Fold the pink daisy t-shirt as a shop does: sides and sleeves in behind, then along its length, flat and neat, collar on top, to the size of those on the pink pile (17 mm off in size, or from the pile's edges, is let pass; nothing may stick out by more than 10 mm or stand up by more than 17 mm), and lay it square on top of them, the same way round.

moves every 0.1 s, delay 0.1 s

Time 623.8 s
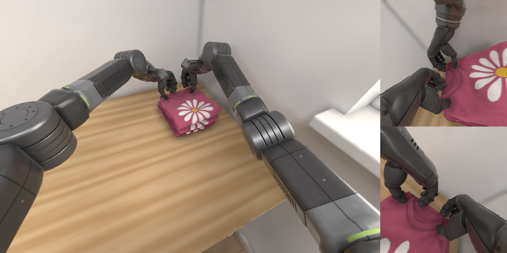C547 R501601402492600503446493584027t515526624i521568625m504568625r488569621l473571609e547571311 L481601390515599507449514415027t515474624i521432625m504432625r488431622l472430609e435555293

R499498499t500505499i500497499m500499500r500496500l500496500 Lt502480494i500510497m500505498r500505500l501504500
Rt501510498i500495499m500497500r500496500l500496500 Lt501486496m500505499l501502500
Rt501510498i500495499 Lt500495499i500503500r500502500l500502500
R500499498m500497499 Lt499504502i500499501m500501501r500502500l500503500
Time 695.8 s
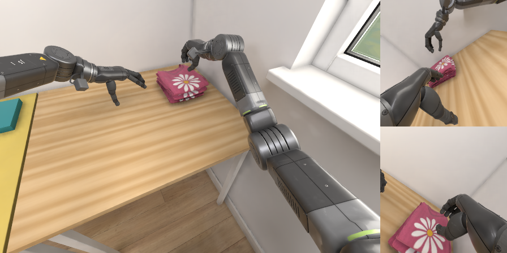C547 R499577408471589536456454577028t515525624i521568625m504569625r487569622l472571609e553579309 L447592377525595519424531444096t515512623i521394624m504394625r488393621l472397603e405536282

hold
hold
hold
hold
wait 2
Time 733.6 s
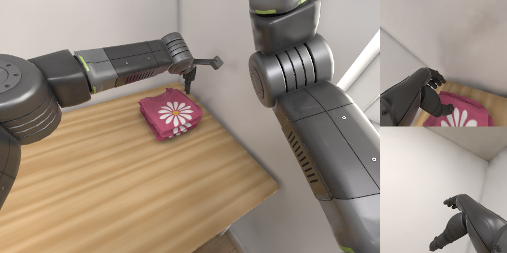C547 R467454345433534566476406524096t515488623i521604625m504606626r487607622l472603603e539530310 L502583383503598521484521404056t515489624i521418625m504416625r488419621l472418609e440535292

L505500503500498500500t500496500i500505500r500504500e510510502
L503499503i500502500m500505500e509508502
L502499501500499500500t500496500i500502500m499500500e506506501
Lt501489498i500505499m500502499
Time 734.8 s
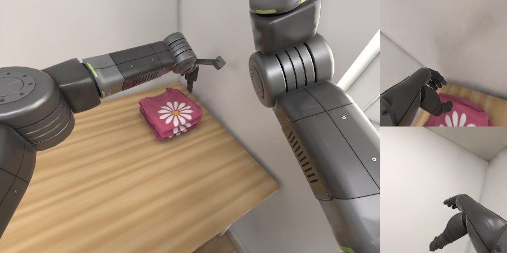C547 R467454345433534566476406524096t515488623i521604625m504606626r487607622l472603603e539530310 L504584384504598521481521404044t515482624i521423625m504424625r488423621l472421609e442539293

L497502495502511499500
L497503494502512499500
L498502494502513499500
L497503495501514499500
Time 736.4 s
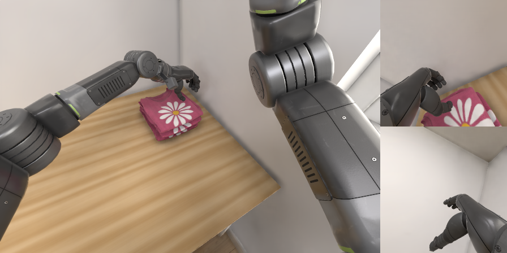C547 R467454345433534566476406524096t515488623i521604625m504606626r487607622l472603603e539530310 L501590378524595519427530439044t515482624i521423625m504424625r488423621l472421609e427557292

L500500498
hold
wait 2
Lt504498501i500496501m500499501
Lt528485499i501484500m500487503r499495501l500499500
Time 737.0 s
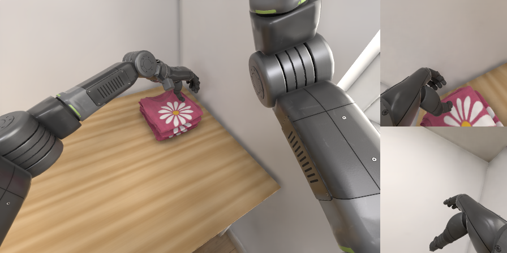C547 R467454345433534566476406524096t515488623i521604625m504606626r487607622l472603603e539530310 L501590377524595519424531442044t515482624i521423625m504424625r488423621l472421609e427559292

Lt548463486i503456490m500461500r498480501l497491499
Lt547444469i504448479m500442489r497460495l493478493
Lt520436457i504458477m501442476r496445481l490466484
Lt495448461i503477483m501463478l491466478
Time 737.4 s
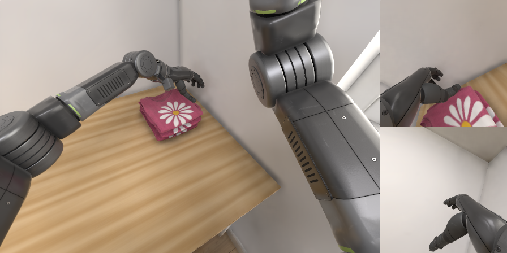C547 R467454345433534566476406524096t515488623i521604625m504606626r487607622l472603603e539530310 L501590377524595519424531442050t564449612i524382617m504385626r486402622l469411607e427559292

Lt485470478i502488489l495480485
Lt491489492i501497497m500497496
Lt496498499i499515509m500510507r500503501l500500499
Lt502503503i497541514m500534515r502520510l501508506
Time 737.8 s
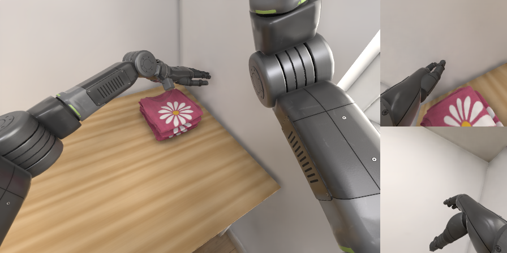C547 R467454345433534566476406524096t515488623i521604625m504606626r487607622l472603603e539530310 L501590377524595519424531442030t559398575i527358599m504348604r483361604l460379588e427558292

Lt505505504i497547506m500551509r503542509l505528512
Lt506506504i498537497m500546499r503550499l506542506
Li499522493m500532493r502537492l506539497
Li500511496
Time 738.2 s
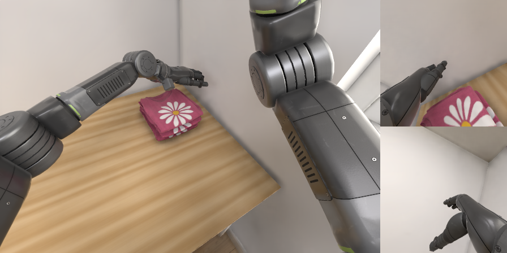C547 R467454345433534566476406524096t515488623i521604625m504606626r487607622l472603603e539530310 L501590377524595519424531442000t563403579i523408609m505400616r486404613l465408599e427558292

Lm500508498l501508497
Ll501504498
L500500498500501499500
L501501498500503499500
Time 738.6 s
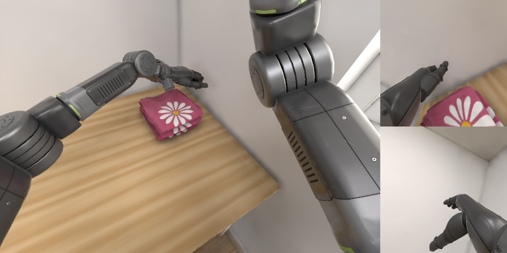C547 R467454345433534566476406524096t515488623i521604625m504606626r487607622l472603603e539530310 L501590377524595519424531442000t565405580i523419605m505415611r487421606l468429593e427558292

L501504498500504498500
L502504498500504498500
L501506498500504498500
L502504498500504498500
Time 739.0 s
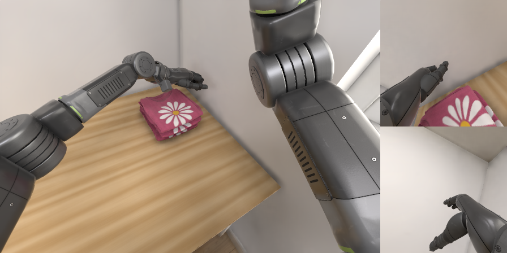C547 R467454345433534566476406524096t515488623i521604625m504606626r487607622l472603603e539530310 L501592377527595517423532445000t565405580i523419605m505416611r487421606l469432591e428561291

L502505498499505498500
L502505498499505498500
L501505498500504498500
L501505498500504498500
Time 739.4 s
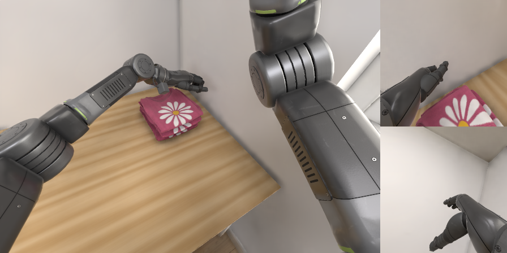C547 R467454345433534566476406524096t515488623i521604625m504606626r487607622l472603603e539530310 L502594377531594515420534450000t565405580i523419605m505416611r487421606l469432591e430563292

L501505498500504498500
L502506498
L501505498500503499500
L501505498500503499500
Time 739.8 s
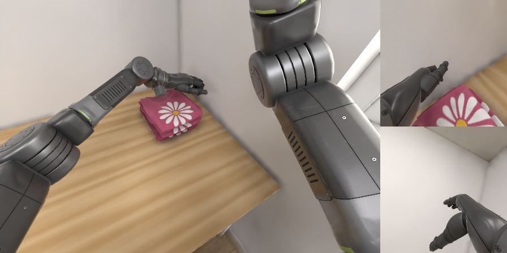C547 R467454345433534566476406524096t515488623i521604625m504606626r487607622l472603603e539530310 L503597376534593513419536454000t565405580i523419605m505416611r487421606l469432591e432566292

L500505499500503499500
L501505498500502499500
L501505498500502499500
L500505498
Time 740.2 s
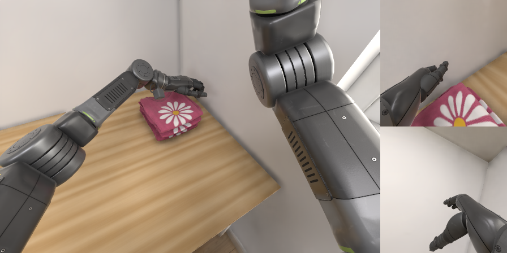C547 R467454345433534566476406524096t515488623i521604625m504606626r487607622l472603603e539530310 L503599376535593512418537457000t565405580i523419605m505416611r487421606l469432591e434567292

L500505499
L500505499
L500505499
L500505498
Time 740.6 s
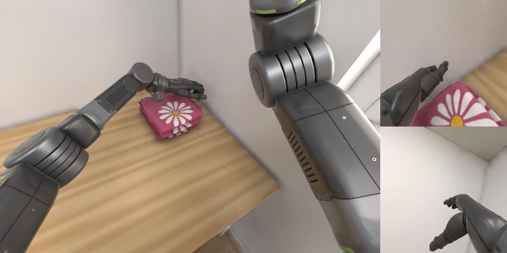C547 R467454345433534566476406524096t515488623i521604625m504606626r487607622l472603603e539530310 L503601376536593511417537458000t565405580i523419605m505416611r487421606l469432591e435568292

L500505498
L500505498
L499505499
L500505499
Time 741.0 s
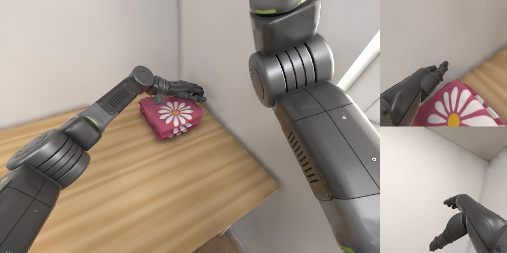C547 R467454345433534566476406524096t515488623i521604625m504606626r487607622l472603603e539530310 L503604376536593511417537458000t565405580i523419605m505416611r487421606l469432591e435570291

L500505498
L500505498e502499501
L499505498
L499505499500500500500
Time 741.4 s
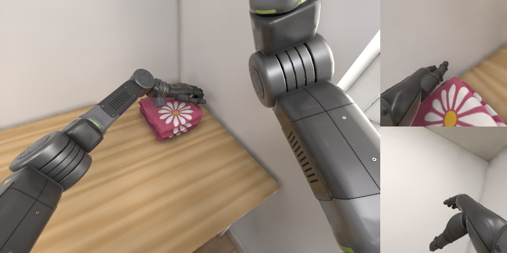C547 R467454345433534566476406524096t515488623i521604625m504606626r487607622l472603603e539530310 L503606376536593511417537458000t565405580i523419605m505416611r487421606l469432591e436571291

L500505498
L500505498
L499504498
L499504499
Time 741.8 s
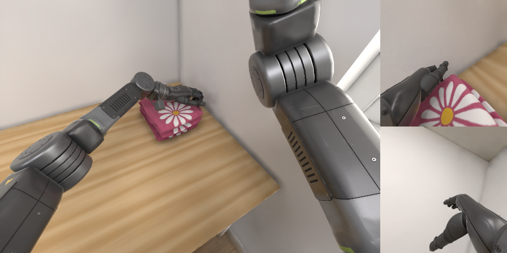C547 R467454345433534566476406524096t515488623i521604625m504606626r487607622l472603603e539530310 L503609376536593511417537458000t565405580i523419605m505416611r487421606l469432591e436571291

L499503498
L500502498
hold
hold
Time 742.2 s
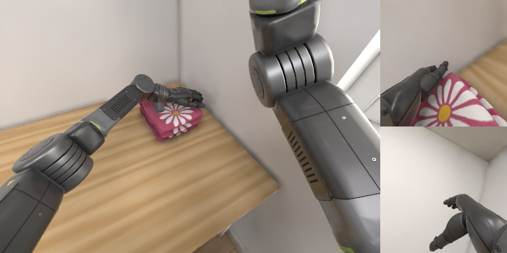C547 R467454345433534566476406524096t515488623i521604625m504606626r487607622l472603603e539530310 L503611376536593511417537458000t565405580i523419605m505416611r487421606l469432591e436572291

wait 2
L500499498502499501500
L500499498504498502500
L500500498506497503500
L500499498506497504500
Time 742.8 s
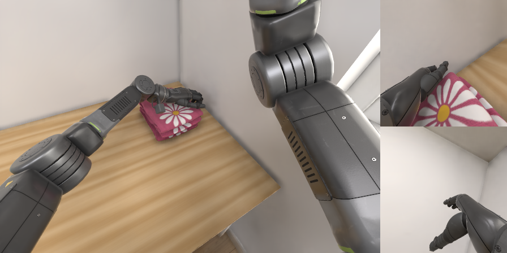C547 R467454345433534566476406524096t515488623i521604625m504606626r487607622l472603603e539530310 L503611376535593513418537458000t565405580i523419605m505416611r487421606l469432591e435573290

L500500498506498504500
L499500498506498504500
L499500498506498503500
L498500497505498503500
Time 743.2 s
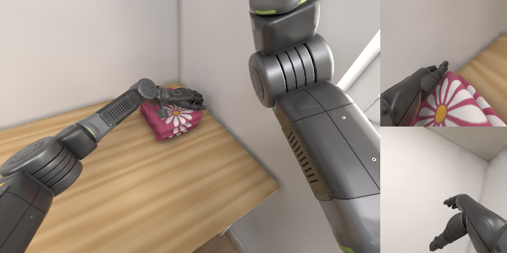C547 R467454345433534566476406524096t515488623i521604625m504606626r487607622l472603603e539530310 L502612376529593522417536458000t565405580i523419605m505416611r487421606l469432591e430573289

L496500496504499502500
L496500496503500502500
L495499496
L496499496
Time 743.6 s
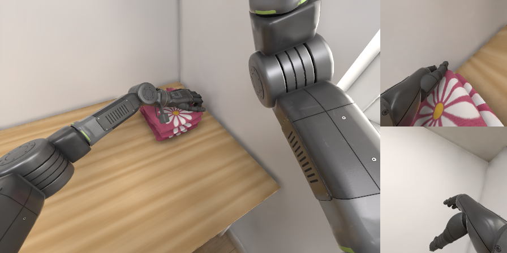C547 R467454345433534566476406524096t515488623i521604625m504606626r487607622l472603603e539530310 L501612375526592528417536458000t565405580i523419605m505416611r487421606l469432591e426574288

L496499496i499501499
L496499497i499502499
L496499497
L497499497
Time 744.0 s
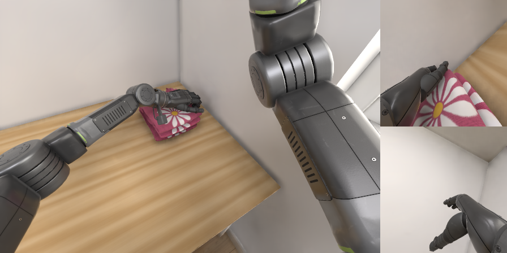C547 R467454345433534566476406524096t515488623i521604625m504606626r487607622l472603603e539530310 L500612374526592528416536459000t565405580i523419604m505416611r487421606l469432591e424574288

L497499497
Li501501501
hold
hold
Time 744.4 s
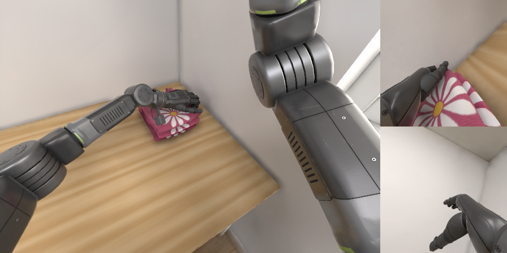C547 R467454345433534566476406524096t515488623i521604625m504606626r487607622l472603603e539530310 L499612374526592528416536459000t565405580i523420604m505416611r487421606l469432591e423574287

Lm501500499
hold
L500499499499500500500
L500497499498500499500m500501500
L500496499
L501496499499500499500i499500500
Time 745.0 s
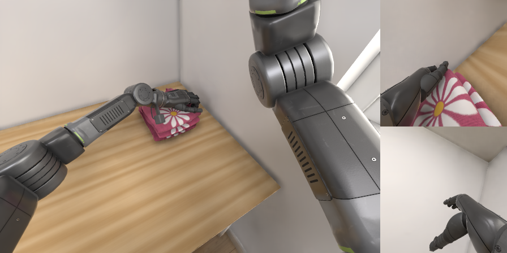C547 R467454345433534566476406524096t515488623i521604625m504606626r487607622l472603603e539530310 L499611374526593527417536458000t565405580i523420605m505415611r487421606l469432591e423574288

L501496499
L500497499499501500500i500499500
L499498499
L498498498
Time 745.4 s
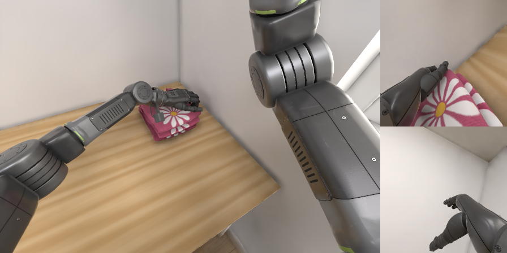C547 R467454345433534566476406524096t515488623i521604625m504606626r487607622l472603603e539530310 L499611374527593525416536458000t565405580i523420605m505416611r487421606l469432591e424574288

L496498497
L495499496
L495499495
L496499496
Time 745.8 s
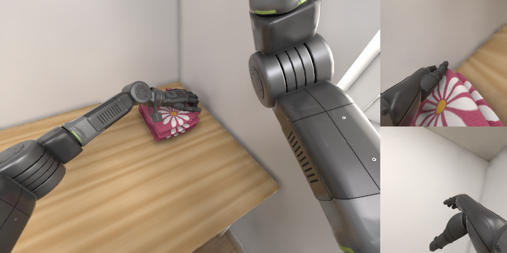C547 R467454345433534566476406524096t515488623i521604625m504606626r487607622l472603603e539530310 L497611373527593525416536458000t565405580i523420605m505416611r487421606l469432591e423574287

L496499497
hold
L499500498
L499501498
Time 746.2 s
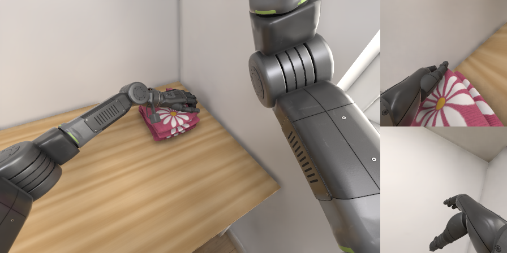C547 R467454345433534566476406524096t515488623i521604625m504606626r487607622l472603603e539530310 L496611372527593525416536458000t565405580i523419605m505416611r487421606l469432591e421574287

L499502498
L499502499
L500502499m499500501
hold
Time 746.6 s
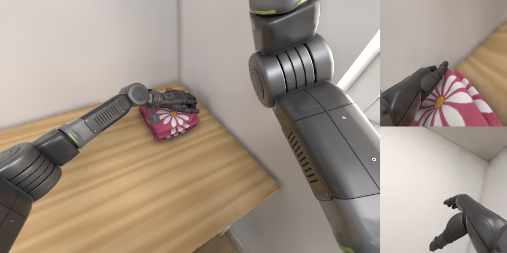C547 R467454345433534566476406524096t515488623i521604625m504606626r487607622l472603603e539530310 L496612372527593525416536458000t565405580i523419605m505415611r487421606l469432591e421575287

Lr500501499
Lm500501501
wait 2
L499501499
L499501498
L498501498
L497501497i500501499e496497499
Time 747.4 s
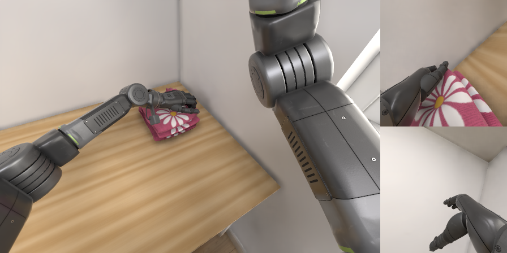C547 R467454346433534566476406524096t515488623i521604625m504606626r487607622l472603603e539530310 L496612372527593525416536459000t565405580i523419605m505415611r487422605l469432591e420575287

L496501497m500502500
L495501496
L495501496m500503500
L495501496m500504500
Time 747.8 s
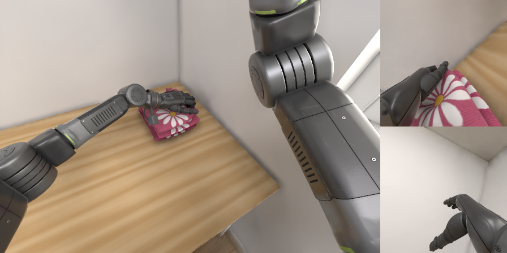C547 R467454345433534566476406524096t515488623i521604625m504606626r487607622l472603603e539530310 L495612371527593525416536458000t565405580i523420604m505414611r487422605l469432591e419574286

L495501496i500500501
L495501496
L495501496
L496501496m501504500
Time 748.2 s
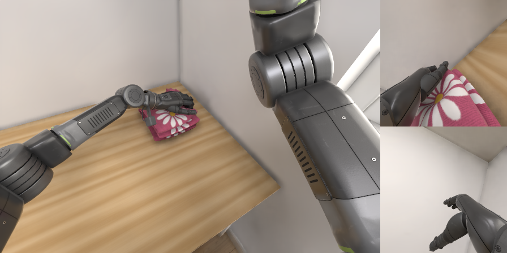C547 R467454345433534566476406524096t515488623i521604625m504606626r487607622l472603603e539530310 L493611370527593525416536458000t565405580i523420605m504415611r487422605l469432591e417574285

L496501496
L496501496
Lm500504499
Li500499500
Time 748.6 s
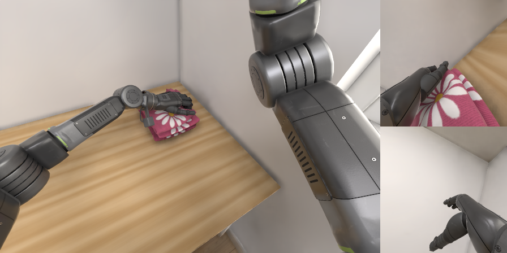C547 R467454345433534566476406524096t515488623i521604625m504606626r487607622l472603603e539530310 L492611370527593525416536458000t565405580i523420605m505416611r487422605l469432591e415574285

L499502498
hold
hold
Li500501500
Lm500502500
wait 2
L499500498m500502501
L499498499
L499497499
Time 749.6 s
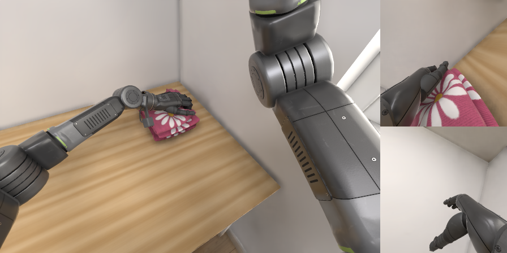C547 R467454345433534566476406524096t515488623i521604625m504606626r487607622l472603603e539530310 L492611369527593525416536458000t565405580i523420605m505416611r487422605l469432591e415574285

L500496499
L500496499
L501495500
L502495500m500500499
